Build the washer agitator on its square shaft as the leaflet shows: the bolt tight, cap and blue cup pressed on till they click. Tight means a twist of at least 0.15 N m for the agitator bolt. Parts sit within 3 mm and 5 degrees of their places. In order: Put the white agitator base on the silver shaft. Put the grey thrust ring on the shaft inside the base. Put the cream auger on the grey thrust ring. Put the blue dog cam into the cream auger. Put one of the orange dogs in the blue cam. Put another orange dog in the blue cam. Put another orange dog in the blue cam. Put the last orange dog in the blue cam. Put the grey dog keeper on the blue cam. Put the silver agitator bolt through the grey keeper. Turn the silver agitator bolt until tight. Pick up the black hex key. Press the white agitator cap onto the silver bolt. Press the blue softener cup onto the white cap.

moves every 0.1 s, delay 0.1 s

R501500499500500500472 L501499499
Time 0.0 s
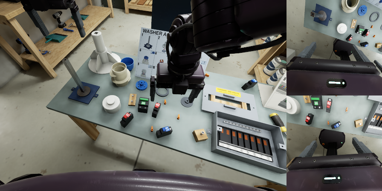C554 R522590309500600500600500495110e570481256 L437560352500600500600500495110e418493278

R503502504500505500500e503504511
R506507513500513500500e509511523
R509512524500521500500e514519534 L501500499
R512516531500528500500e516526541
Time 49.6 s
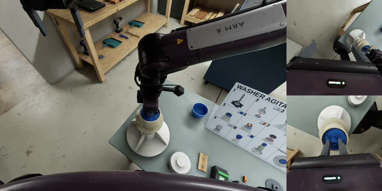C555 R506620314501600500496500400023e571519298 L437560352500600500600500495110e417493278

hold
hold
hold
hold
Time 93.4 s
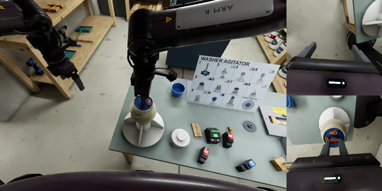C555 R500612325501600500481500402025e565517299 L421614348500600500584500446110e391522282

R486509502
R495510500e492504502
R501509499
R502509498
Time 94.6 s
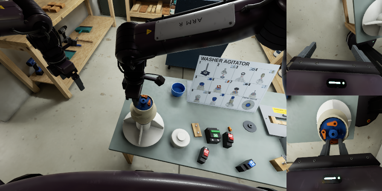C555 R493619327500600500481500402025e558521301 L421614348500600500584500446110e391522282

hold
hold
hold
R501496498
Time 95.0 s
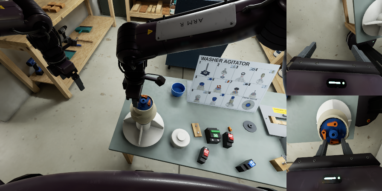C555 R493620327500600500481500402042e558521301 L421614347500600500584500446110e391522282

R501482498
R503467499
R512462499500502500500
R522467498500506500500
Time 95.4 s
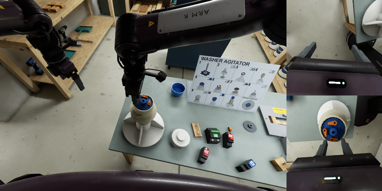C555 R493612327500600500481500402042e559517299 L421614347500600500584500446110e391522282

R532485497500513500500
R541504497500522500500
R548518497500529500500
R553525497500533500500
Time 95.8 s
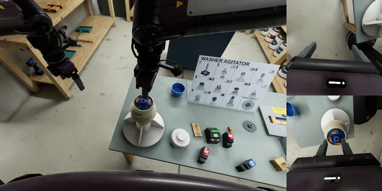C554 R507605327500600500462500408042e573515296 L421614348500600500584500446110e391522283

R554528497500534500500e541518492
R554528496500535500500
R554527495500535500500
R555527496500535500500
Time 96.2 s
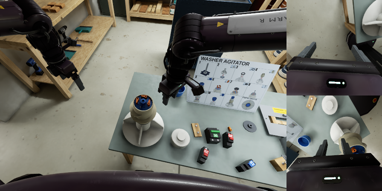C555 R530617325500600500420500439042e592523292 L421614347500600500584500446110e390522282

R555528497500535500500
R555528497500535500500e532519478
R554528496500535499500e527516478
R554527496500535499500
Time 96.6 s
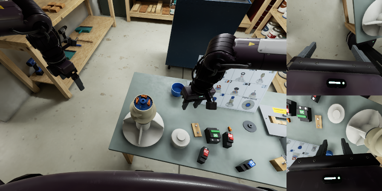C555 R551628324499600500401499483042e609533282 L421614348500600500584500446110e390522282

R554527497500535500500
R554528497500535500500
R554528497500534500500
R554527497501534499500
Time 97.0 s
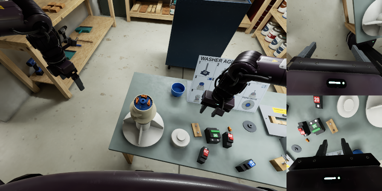C555 R578643323500600499410500543042e620541271 L421614348500600500584500446110e390522282

R554527496501535499500
R554527496500535500500
R553527497500535500500
R551526497500533499500
